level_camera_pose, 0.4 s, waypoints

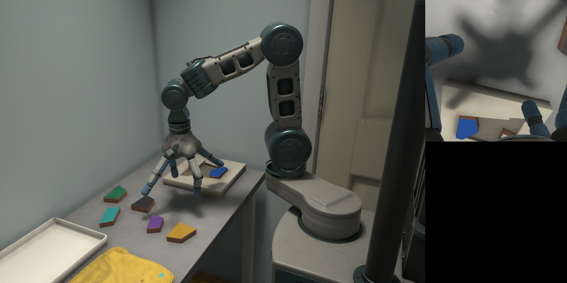R -87 501 906, 4 100 3, -56 0 83, 105, tips 0 -61 158, 124 0 138, 0 63 158, -124 0 138. Camera 579, -1 38 92, 100 2 0
R478625477504600503444500583105t500500500i500500500m500500500r500500500

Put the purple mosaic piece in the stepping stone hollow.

R464626456502600508405500531072t500519500m500482500r500500499
